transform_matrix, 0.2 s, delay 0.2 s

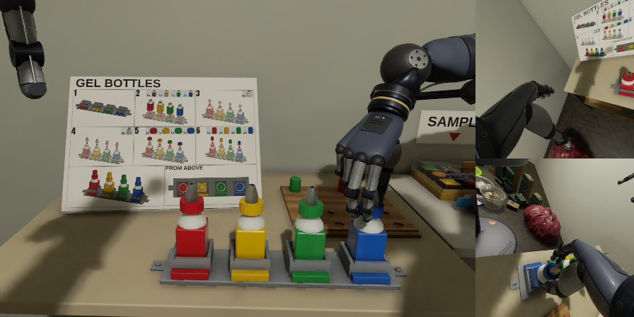R 378 -189 119, 0 1 -100, 2 100 1, 46, tips 14 16 125, 24 76 125, 6 77 125, -10 40 64, -22 40 57. L 523 227 323, 0 0 -100, -100 0 0, 96, tips 15 12 123, 21 -106 124, 4 -106 125, -13 -107 122, -28 -104 102. Base. Camera 201 323 351, 62 -72 -31, -75 -66 2
right matrix: -1.000 0.017 -0.001 0.378 0.017 1.000 0.006 -0.189 0.001 0.006 -1.000 0.119; gripper: 0.046; thumb: 0.014 0.016 0.125; index: 0.024 0.076 0.125; middle: 0.006 0.077 0.125; ring: -0.010 0.040 0.064; little: -0.022 0.040 0.057
left matrix: 0.000 -1.000 0.000 0.523 -1.000 0.000 0.000 0.227 0.000 0.000 -1.000 0.323; gripper: 0.096; thumb: 0.015 0.012 0.123; index: 0.021 -0.106 0.124; middle: 0.004 -0.106 0.125; ring: -0.013 -0.107 0.122; little: -0.028 -0.104 0.102
base: 0.000 0.000 0.000

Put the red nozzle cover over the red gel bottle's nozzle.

right matrix: -1.000 0.017 0.000 0.379 0.017 1.000 0.001 -0.190 0.000 0.001 -1.000 0.126; gripper: 0.036; thumb: 0.015 0.023 0.124; index: 0.024 0.073 0.125; middle: 0.006 0.073 0.125; ring: -0.010 0.040 0.066; little: -0.021 0.039 0.059
